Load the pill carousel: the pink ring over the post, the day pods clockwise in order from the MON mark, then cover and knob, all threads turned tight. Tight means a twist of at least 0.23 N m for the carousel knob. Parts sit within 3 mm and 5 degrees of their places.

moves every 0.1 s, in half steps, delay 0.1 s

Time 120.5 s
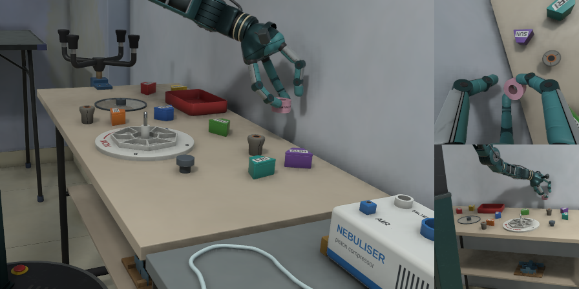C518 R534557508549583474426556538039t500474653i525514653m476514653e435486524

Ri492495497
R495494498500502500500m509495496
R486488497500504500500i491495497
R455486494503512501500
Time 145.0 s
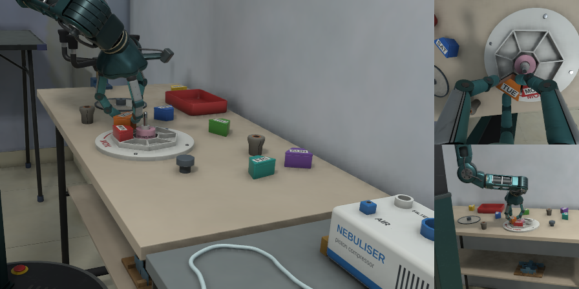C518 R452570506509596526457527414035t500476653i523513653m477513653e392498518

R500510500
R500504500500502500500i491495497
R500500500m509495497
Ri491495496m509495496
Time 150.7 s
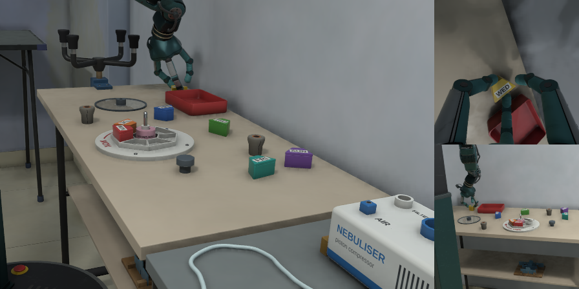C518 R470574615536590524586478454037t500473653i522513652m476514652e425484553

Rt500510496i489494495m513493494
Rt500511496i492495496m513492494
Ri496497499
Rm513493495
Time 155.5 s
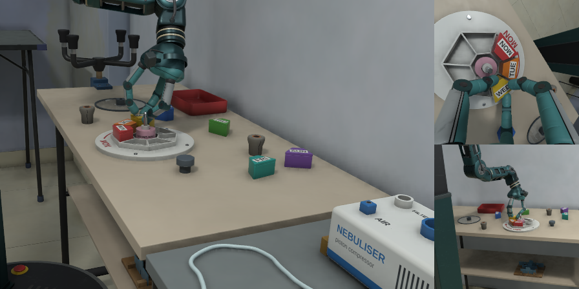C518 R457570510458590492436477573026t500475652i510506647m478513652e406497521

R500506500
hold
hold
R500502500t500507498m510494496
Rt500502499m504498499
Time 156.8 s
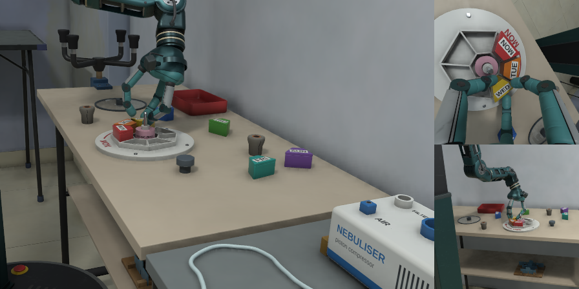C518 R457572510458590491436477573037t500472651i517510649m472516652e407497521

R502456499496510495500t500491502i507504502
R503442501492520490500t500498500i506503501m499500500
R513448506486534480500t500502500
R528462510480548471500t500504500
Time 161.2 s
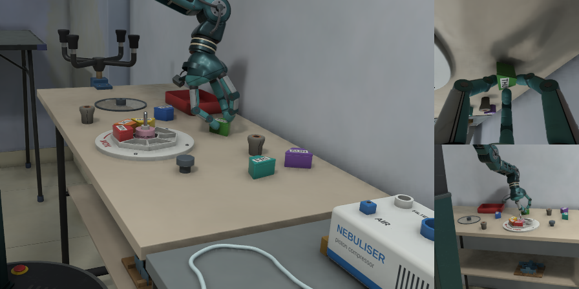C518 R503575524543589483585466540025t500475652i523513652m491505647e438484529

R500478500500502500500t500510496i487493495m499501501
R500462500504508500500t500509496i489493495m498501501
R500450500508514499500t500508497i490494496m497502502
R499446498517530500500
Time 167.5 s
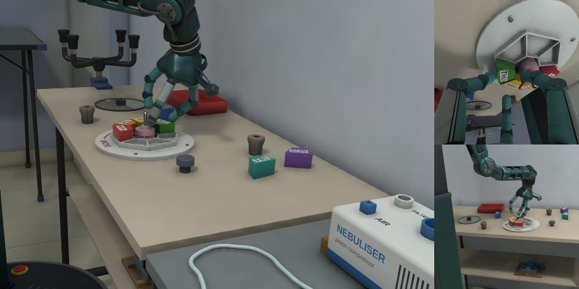C518 R467568510460590519413470461053t500466652i534520653m473516652e414495512

R505446545510482481500i496498500
R508464579515476473500
R512482605515472468500
R512494618515470468500
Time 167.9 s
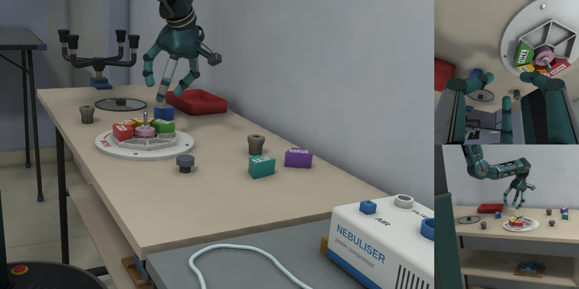C518 R468558522473594521416488446054t500465652i531518653m470517653e407497515

R513500624515470466500
R515500623514470464500
R515500623511470463500
R515502623509470464500
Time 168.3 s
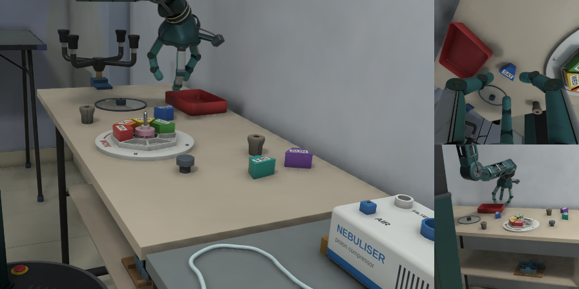C518 R472558549492596525431513428054t500465652i531518653m470517653e399498519

R513502620508470465500
R515500613506472465500
R511500588504480473500
R508500557503488481500
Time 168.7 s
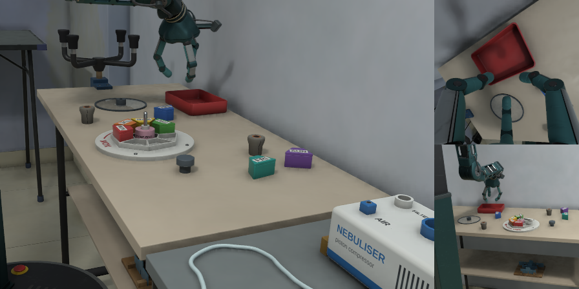C518 R475558574510595529454530417054t500465652i531518653m470517653e399498522

R504502526503494490500
hold
hold
hold
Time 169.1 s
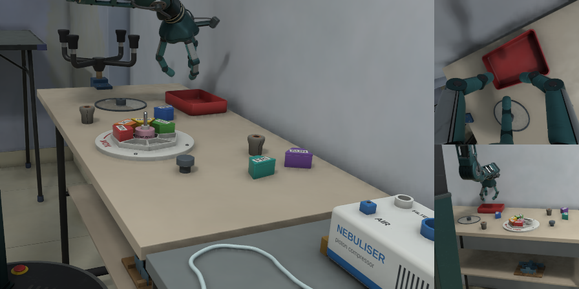C518 R476558579515594531459534415054t500465652i531518653m470517653e400498523

R500500500
B500500495
B500500486
B500500475
R501500497 B500500465
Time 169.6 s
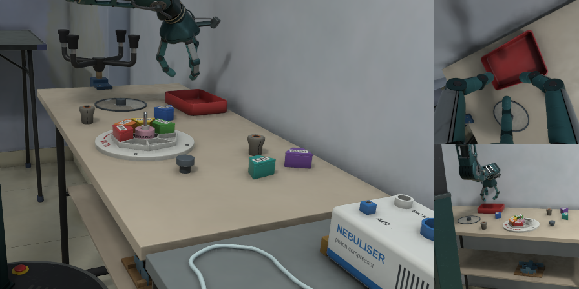C518 R477558576515594530457534417054t500465652i531518653m470517653e400498522

B500500456
B500500448
B500500441
B500500435
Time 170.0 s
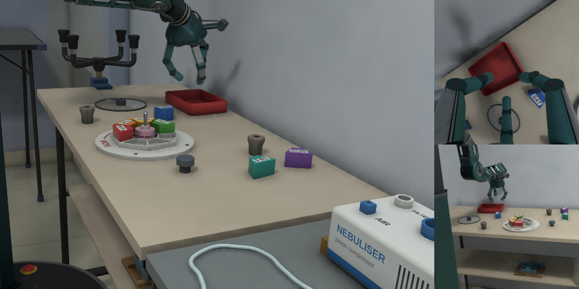C518 R483558563519594528447534422054t500465652i531518653m470517653e400498519

B500500429
B500500425
R500500497 B500500422
B500500420
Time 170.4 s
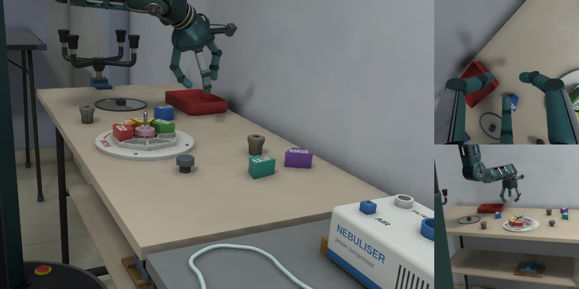C518 R490558536525594523430534437054t500465652i531518653m470517653e398498511

B500500419
B500500420
B500500422
B500500425
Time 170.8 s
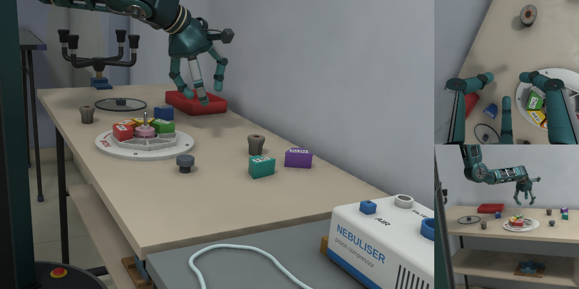C518 R489558506530594517417534456054t500465652i531518653m470517653e394498505

B500500430
B500500435
B500500442
B500500450
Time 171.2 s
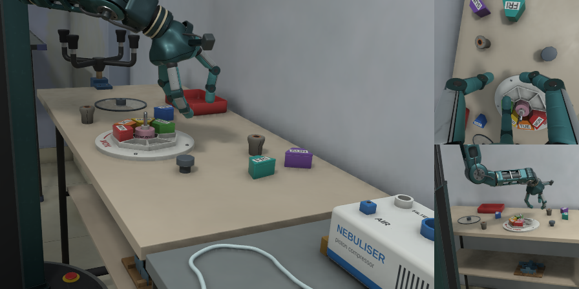C518 R483558482533594510410534474054t500465652i531518653m470517653e390498501

R501500503 B500500458
B500500467
B500500477
B500500487
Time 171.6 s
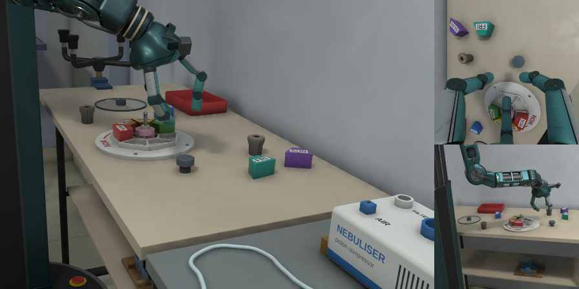C518 R478558471534594506407534484054t500465652i531518653m470517653e388498499

R501498502 B502500496
B509500500
B521500501
B534500501
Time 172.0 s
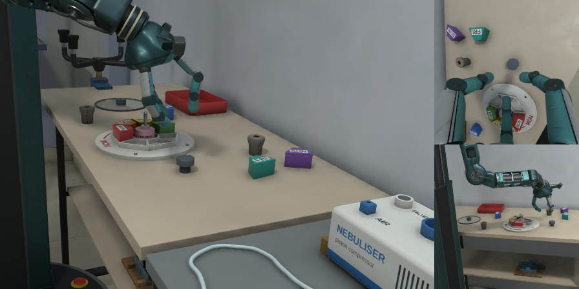C518 R478557467534594505407534486054t500465652i531518653m470517653e389498495

B545500501
B554500501
R501504494 B560500501
B563500501
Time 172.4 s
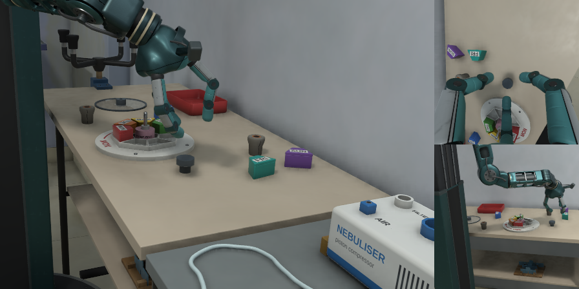C518 R486558451534594505407534486054t500465652i531518653m470517653e396498481

B563500501
B561500501
B557500501
B550500501
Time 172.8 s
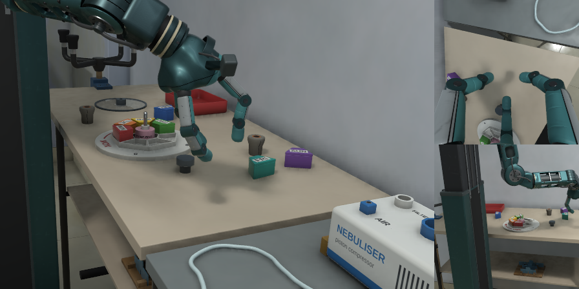C518 R497558426534594506407534486054t500465652i531518653m470517653e408498457

B541500500
B529500500
B517500500
B505500503
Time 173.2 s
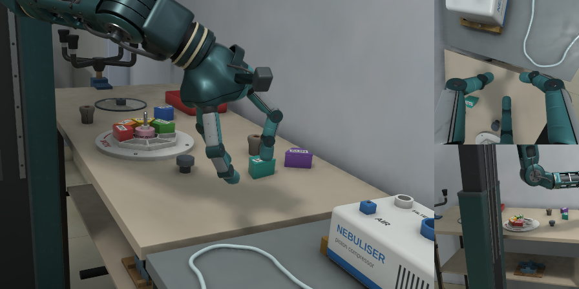C518 R506558409533594506407534486054t500465652i531518653m470517653e416498440

B500500511
B499500526
R501500502 B500500541
R504502499500498500500 B500500554
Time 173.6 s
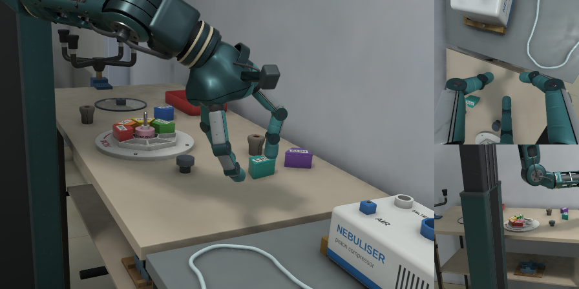C518 R507558413534594507408534482054t500465652i531518653m470517653e417498440

B500500563
B500500570
R498498504 B500500572
B500500571
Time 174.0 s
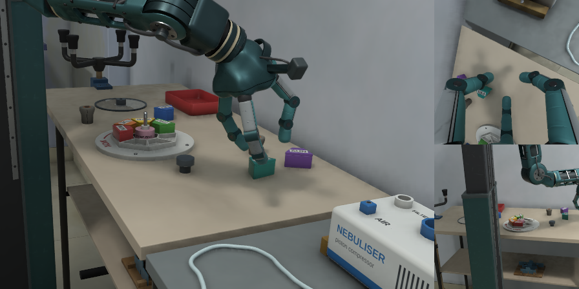C518 R515558433531594513413534465054t500465652i531518653m470517653e421498443

B500500566
B500500558
B500500547
R500500497 B500500534
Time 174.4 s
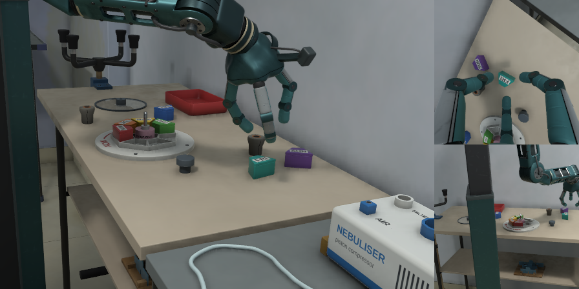C518 R519558459528594520422534447054t500465652i531518653m470517653e425498449

B500500519
hold
R500500497
hold
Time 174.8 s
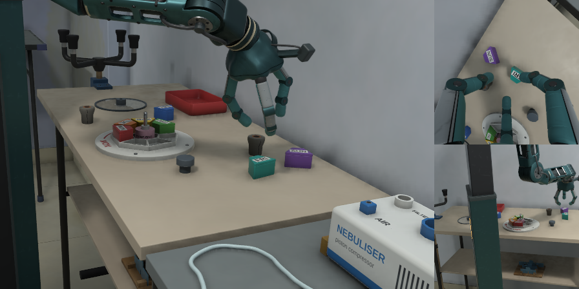C518 R519558465527594521425534443054t500465652i531518653m470517653e425498449

hold
hold
hold
R502506501
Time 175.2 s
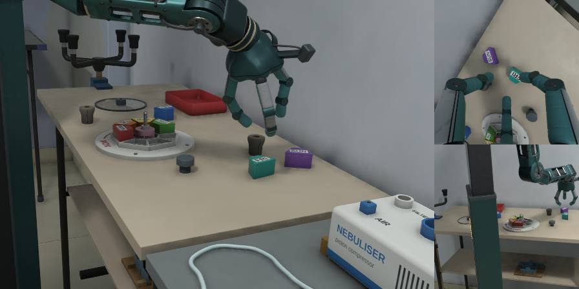C518 R519558464527594521425534443054t500465652i531518653m470517653e425498449

R505514504
R505524504
R505530504500498500500
R503524503
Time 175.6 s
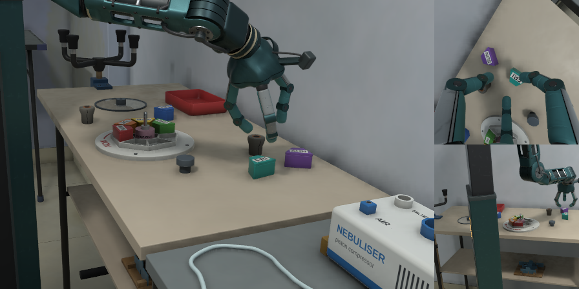C518 R519562465527594521425534443054t500465652i531518653m470517653e427498449

R502514501
R500506500
hold
R498500499
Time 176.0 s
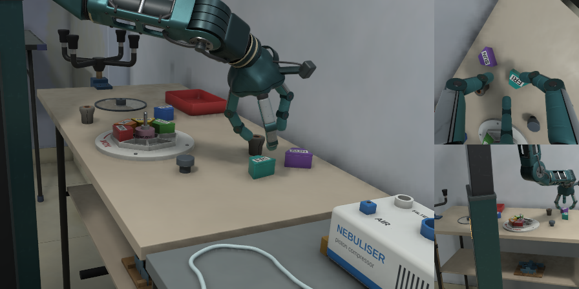C518 R520565465527594521426534442054t500465652i531518653m470517653e428498449

hold
R500502500
R500510500
R500522500
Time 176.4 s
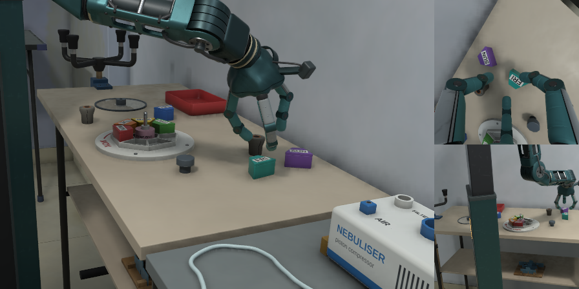C518 R520565465527594521426534443054t500465652i531518653m470517653e428498449

R499534502
R497542500t500503500i497498500m503499500
R498536499t500508500i495497500m507496500
R500524500t500511500m506497500
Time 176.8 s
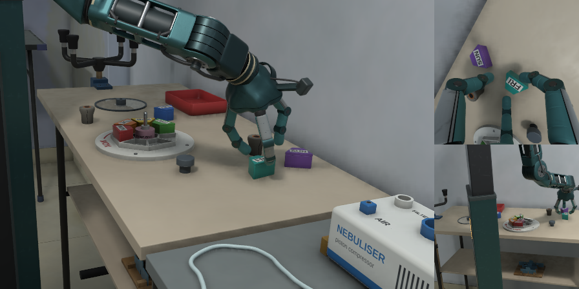C518 R519573465527594521426534442051t500466652i529517653m471517653e431497449

R500512500t500505500i495497500m505497500
Rt500504500i495497500m504498500
Rt500502499i497498499m503498499
Rt500506498i493496497m507496497
